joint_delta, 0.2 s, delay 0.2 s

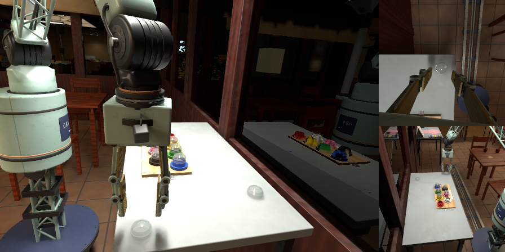R joints 56 49 97 1 35 41, 487 -673 64, 0 3 -100, -99 14 0, 68. Torso joints 220. Base. Camera 482 -1079 385, 24 92 -31, 97 -23 7

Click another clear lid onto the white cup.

R502512497489480508500 B500500500
